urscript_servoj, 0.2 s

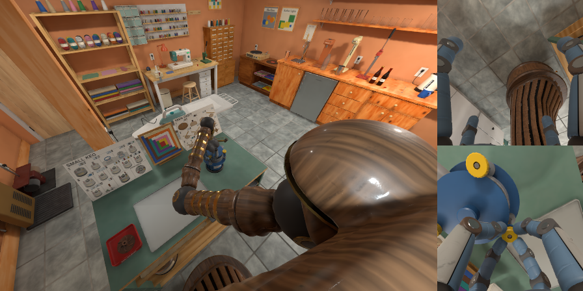R joints -34 46 76 96 -46 -104 -156, 661 -382 1007, 0 0 -100, -28 96 0, 22, tips 0 -21 178, 20 0 178, 0 20 177, -21 0 177. L joints 2 -48 51 122 35 -87 150, 50 563 866, 0 0 -100, 97 23 0, 195, tips 0 110 179, 110 0 179, 0 -110 179, -110 0 179. Torso joints 545. Base. Head -36 46. Camera 99 -46 1791, 56 -41 -72, -59 -81 0
servoj([-0.5946, 0.7981, 1.3194, 1.6675, -0.7985, -1.8181, -2.7229]) # right
rq_move(227) # right
set_thumb([0.000, -0.021, 0.178]) # right
set_index([0.020, 0.000, 0.178]) # right
set_middle([0.000, 0.020, 0.177]) # right
set_ring([-0.021, 0.000, 0.177]) # right
servoj([0.0281, -0.8415, 0.8869, 2.1210, 0.6179, -1.5120, 2.6181]) # left
rq_move(0) # left
set_thumb([0.000, 0.110, 0.179]) # left
set_index([0.110, 0.000, 0.179]) # left
set_middle([0.000, -0.110, 0.179]) # left
set_ring([-0.110, 0.000, 0.179]) # left
set_torso([0.545])
set_base([0.000, 0.000, 0.0000])
set_head([-0.6294, 0.8001])

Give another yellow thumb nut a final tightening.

servoj([-0.5985, 0.8162, 1.3371, 1.6665, -0.8194, -1.8068, -2.6135]) # right
rq_move(246) # right
set_thumb([0.000, -0.010, 0.172]) # right
set_index([0.004, -0.001, 0.169]) # right
set_middle([0.001, 0.004, 0.169]) # right
set_ring([-0.005, 0.000, 0.169]) # right
servoj([0.0282, -0.8417, 0.8870, 2.1201, 0.6182, -1.5112, 2.6174]) # left
set_base([0.000, 0.000, 0.0001])
